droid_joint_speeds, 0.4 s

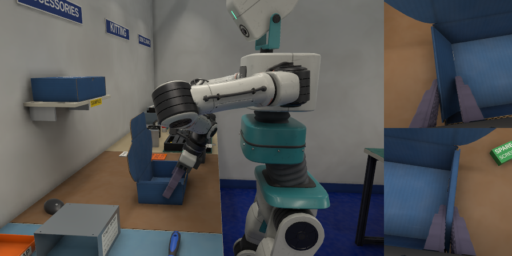R joints 80 32 -115 129 35 -81 110, 392 -108 29, 48 1 -88, 1 -100 0, 9. L joints 85 31 -117 131 38 -80 113, 388 108 43, 47 -1 -88, 0 -100 1, 28. Torso joints 384. Base. Camera 244 946 449, 8 -97 -21, -100 -8 1

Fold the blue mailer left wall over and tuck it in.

[0.00, 0.00, 0.00, 0.00, 0.00, 0.00, 0.00, 0.99, 0.00, 0.06, -0.02, 0.03, -0.03, 0.02, -0.01, 1.00, 0.000, 0.000, 0.000, 0.000]
